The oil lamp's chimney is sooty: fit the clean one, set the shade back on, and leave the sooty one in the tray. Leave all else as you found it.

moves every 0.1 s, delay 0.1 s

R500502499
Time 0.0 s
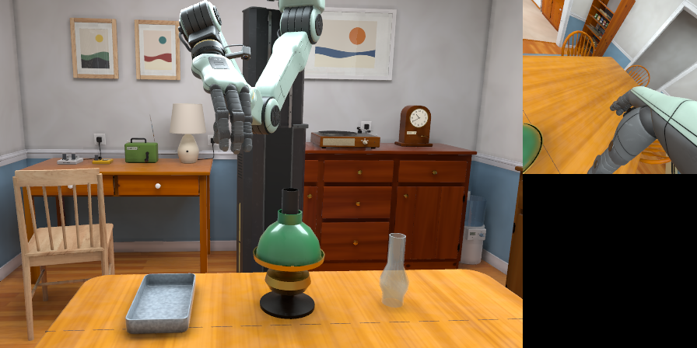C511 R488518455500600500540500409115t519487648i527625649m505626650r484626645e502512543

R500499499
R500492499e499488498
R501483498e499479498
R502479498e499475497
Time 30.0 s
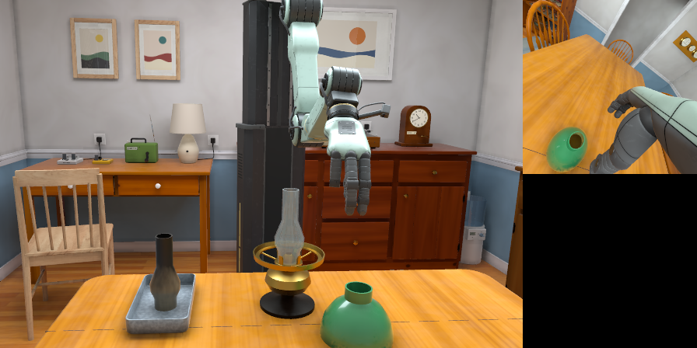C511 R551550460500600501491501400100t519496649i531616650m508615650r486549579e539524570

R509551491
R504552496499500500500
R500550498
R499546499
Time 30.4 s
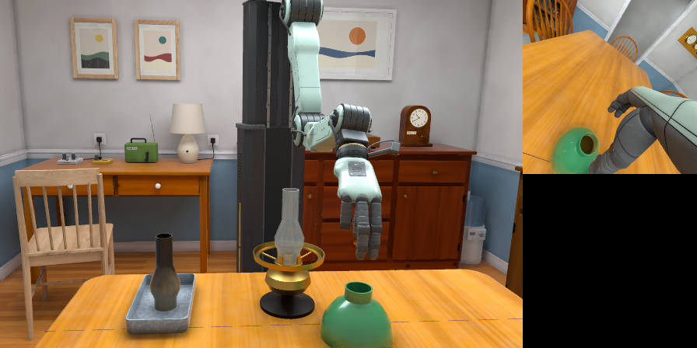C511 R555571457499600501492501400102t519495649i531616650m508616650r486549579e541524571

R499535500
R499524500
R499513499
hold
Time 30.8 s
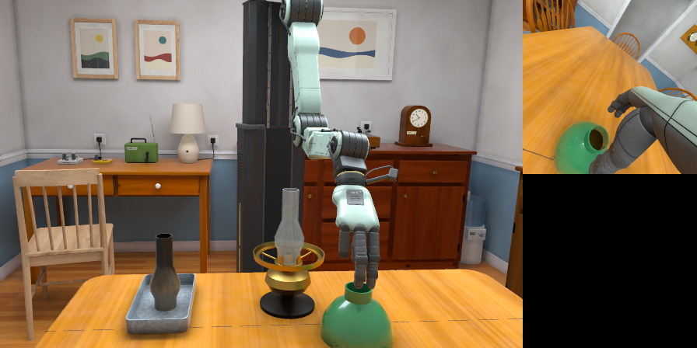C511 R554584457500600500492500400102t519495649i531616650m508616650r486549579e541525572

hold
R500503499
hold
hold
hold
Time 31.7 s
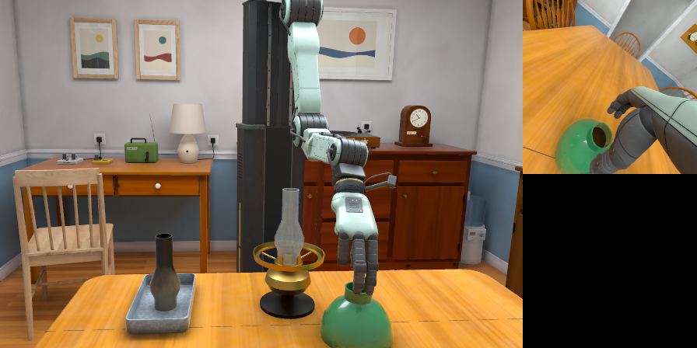C511 R554588457500600500491500400092t520500649i531610650m508612650r486549579e541525572

R500522499t500510500i500490500m500489500
R500516500t500510500i500490500m500489500
R500509500t500510500i500489500m500489500
Rt500509500i500489500m500490500
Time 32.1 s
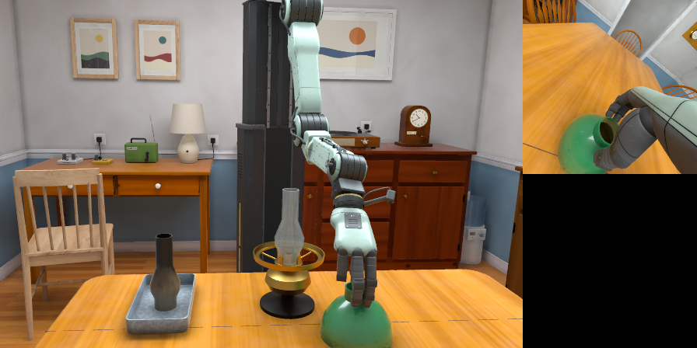C511 R554596457500600500491500400065t520513649i531597650m508597650r486549579e541525571

Rt500509500i500495500m500494500
Rt500509500i500501500m500494500
Rt500503499i499497500m500497499
Rt501515497i499489498m500491497r500500497
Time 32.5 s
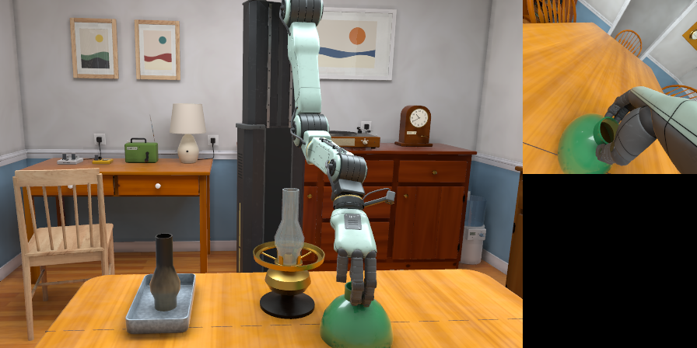C511 R554596457500600500491500400051t520521649i531592650m508590651r486549579e541525571

Rt502528493i498483497m500485495
Rt502532492i499484497m500484495r500500496
Rt503535490i498481496m500481494r500500497
Rr500500497
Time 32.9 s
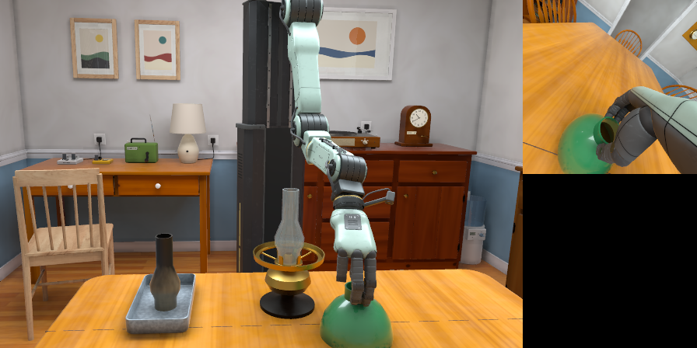C511 R554596457500600500491500400047t520522648i531589650m508588650r486549575e541525571

Rt503533491r500501497
Rt502530492i498483496m499483495r500501497
R500499499t502526494i498486497m499486496r500501497
R500491499t501523496i498487498m499487497r500501497
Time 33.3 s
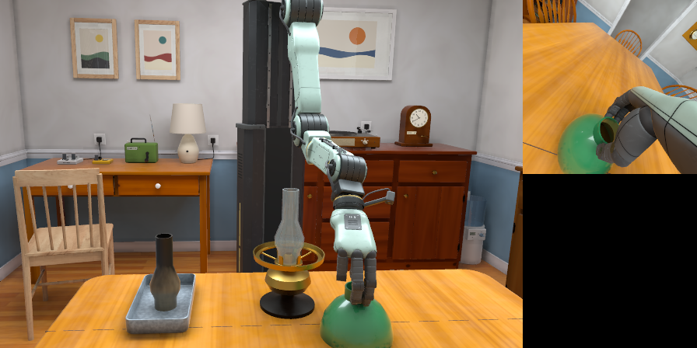C511 R554596457500600500491500400047t520522648i531588650m508587650r486550571e541525571

R500479498t501521496i499488498m500488497r500501497
R500464498t501520496i499489498m500489497
R500452499t501519496i499491498m500491497r500501499
R500447499t501518497r500501499
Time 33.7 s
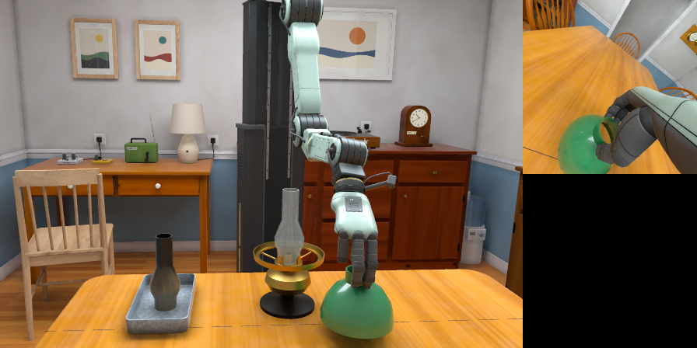C511 R554584457500600500491500400048t520521649i531588650m508587650r486551568e540525573

R501446499t501519497
R501446499t501523496i499489498m500489497
R500446499t502525495i499488498
R500445498m500488497
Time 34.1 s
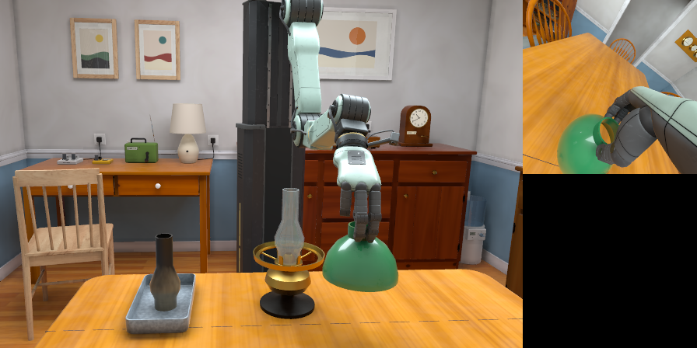C511 R554560457500600499491499400048t520521649i531588650m508587650r486552567e541525571

R499445499i498488498
R497445501t501523496i498489498m500489497
R494447505t501522496
R486451512
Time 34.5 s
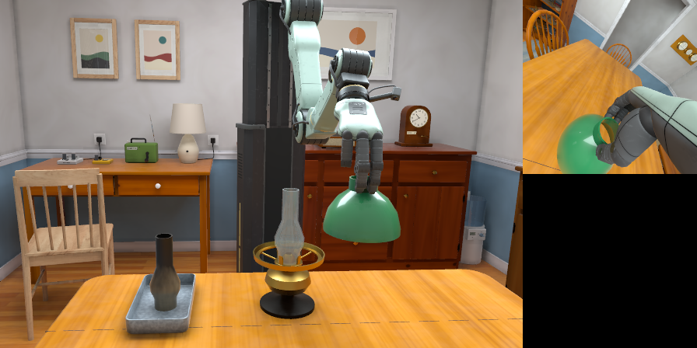C511 R553535458500600499491499400048t520521649i531588650m508587650r486552567e541522565

R477457519t501520496i499490498m500490497
R469469527501501500500
R463481533
R460492536501501500500t501520497
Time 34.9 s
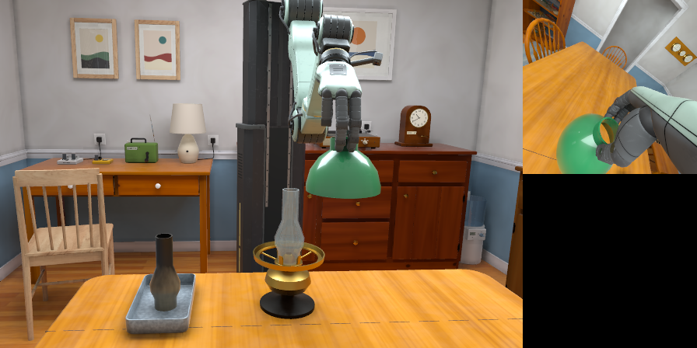C511 R543519468500600499490499400048t520521649i531588650m508587650r486552567e538520562

R459498536501501500500
R461502535501501500500
R464504531501501500500
R475509521
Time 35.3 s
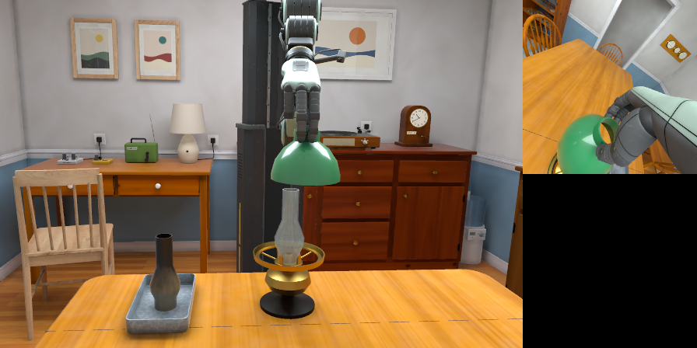C511 R526517484500600499489499401048t520521649i531588650m508587650r486552567e531525572

R488513509
R496510502
R499505500
R500502499501501500500t502519497i498491498m500491497
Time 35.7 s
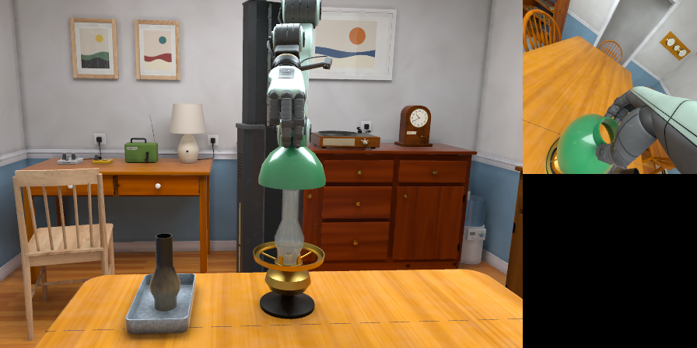C511 R520521489500600499489499401048t520521649i531588650m508587650r486552567e529527578

hold
hold
R500510498t501521496i499490498m500490497
R499520497t501522496
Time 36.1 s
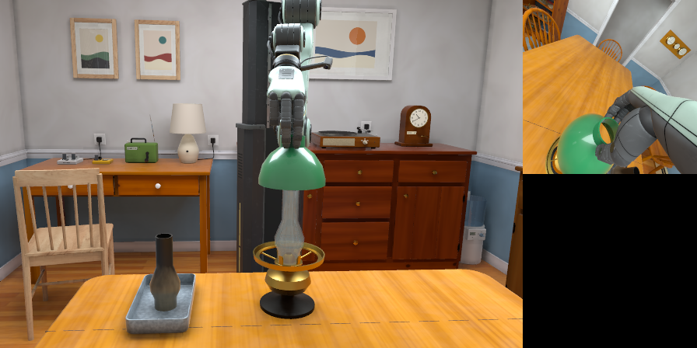C511 R520521489500600500488500401048t520521649i531588650m508587650r486552567e529527578

R499532497
R499541498
R500544499
R500543499
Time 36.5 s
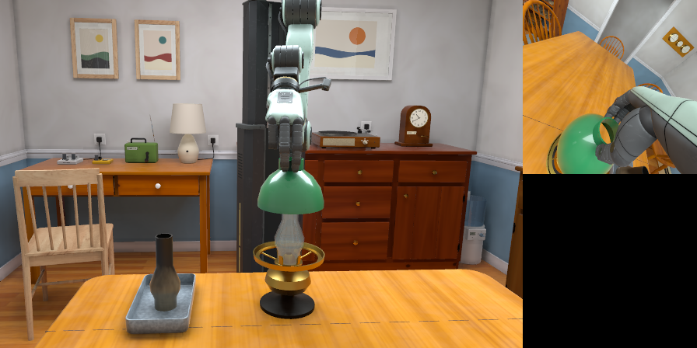C511 R520536488500600501488501401048t520521649i531588650m508587650r486552567e531530586

R500539499
R500535499
R500533499
R500532499
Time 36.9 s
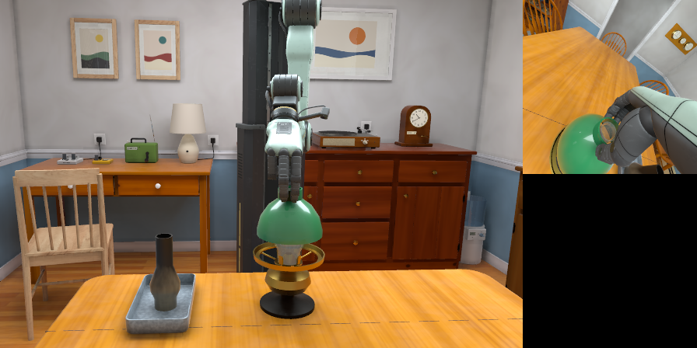C511 R520553488500600500488500401048t520521649i531588650m508587650r486552567e532532595

R500527499
R501519499
R501514500
R500511500
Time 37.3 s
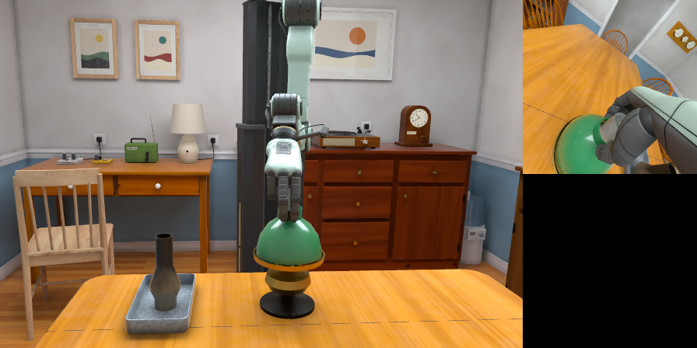C511 R520563488500600500488500401048t520521649i531588650m508587650r486552567e533532599

R500506499
hold
hold
R500502499500499500500t500511498i499495499m500495498
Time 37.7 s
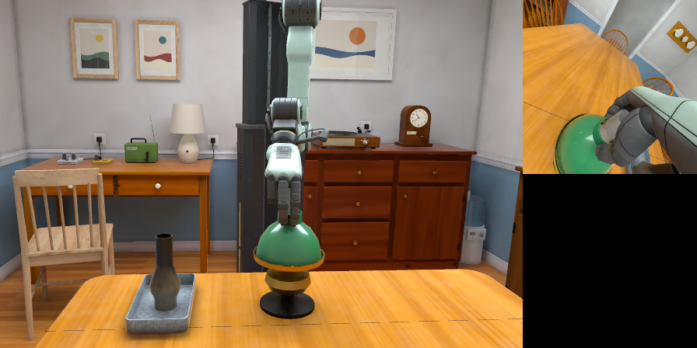C511 R520565488500600500488500401048t520521649i531588650m508587650r486552567e533532600

Rt501500500i500500501m500499500
R500502499500499500500t500499500i500501500m500501500
R500501499500498500500
R500493499t499500500i500501499m500501500
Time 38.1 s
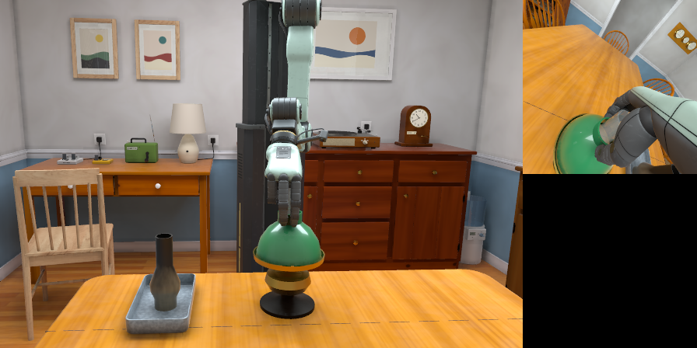C511 R520565488500600500490500401051t521519649i531589650m508588650r486552567e533532600

R500482499t500499500i500501500m500501500
R500468498t500496500i500505500m500505500r500500501
R500459499t500493500i500508500m500509500r500498505
R501454500t499492500i500510500m500511500r500499506
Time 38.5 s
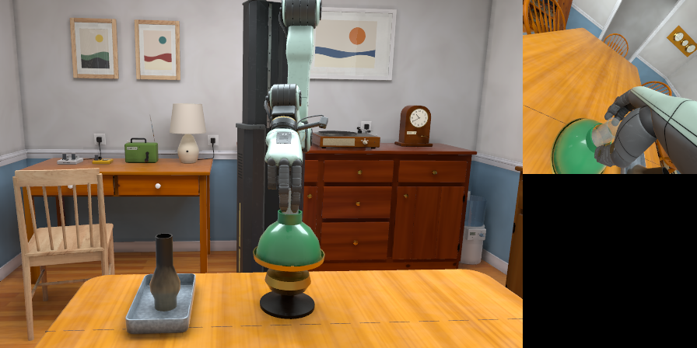C511 R520554488500600499491499400057t520516649i531593650m508592650r486552568e533532597

R501453503t499491500i500510500m500511500r500499506
R502461517t500490500i500511500m500511500r500499506
R504472533t500491500i499509500m500510500r500498505
R506484542t500496500r500498504
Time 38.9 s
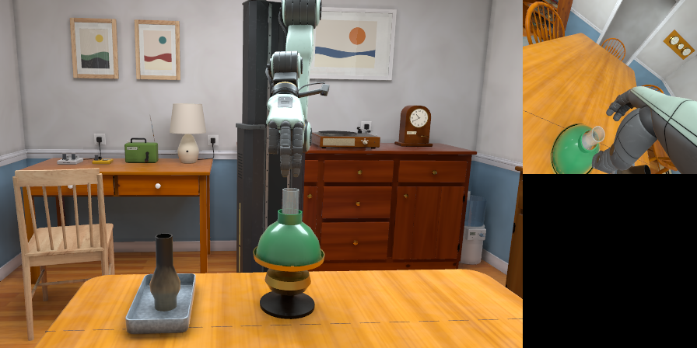C511 R521535493500600499491499400084t520504649i531607650m508607650r486550576e531531591

R506492542
R504497532i500501500
R502500520
R501502509
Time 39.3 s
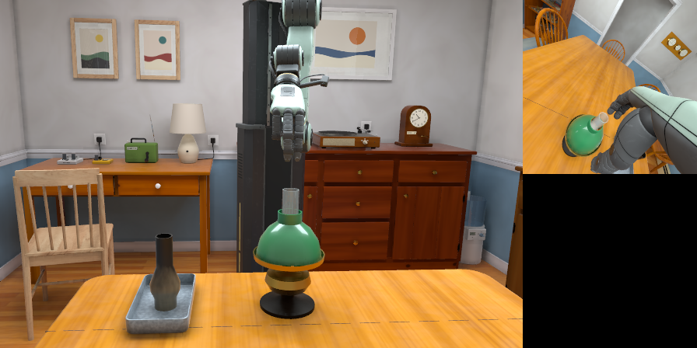C511 R523530510500600499491499400090t519502649i530610650m508611650r486548579e533532602

hold
hold
hold
hold
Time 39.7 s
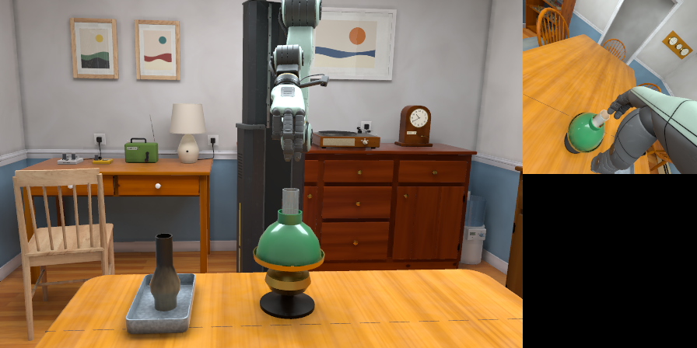C511 R523531511500600500491500400090t519502649i530610650m508611650r486548579e534533604

hold
hold
hold
hold
hold
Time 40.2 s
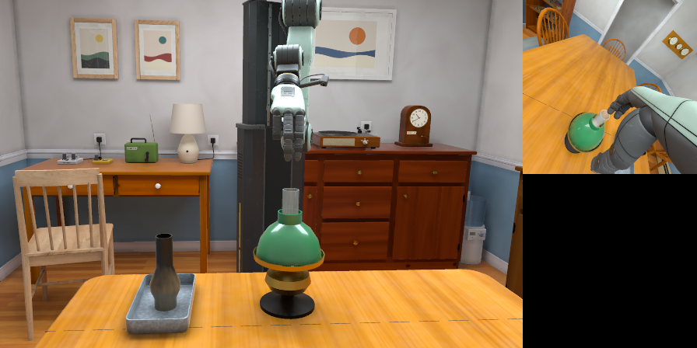C511 R523530511500600500491500400090t519502649i530610650m508611650r486548579e534533604

hold
hold
hold
hold
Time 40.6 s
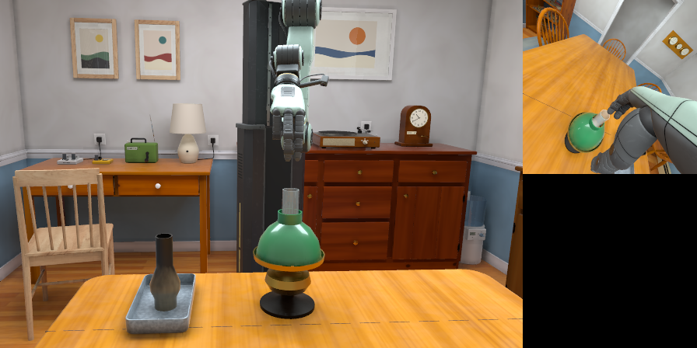C511 R523530511500600500491500400090t519502649i530610650m508611650r486548579e534533604

hold
hold
hold
hold
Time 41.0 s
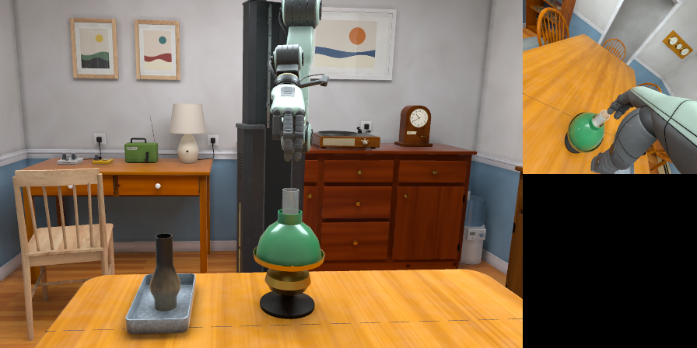C511 R523530511500600500491500400090t519502649i530610650m508611650r486548579e534533604

done
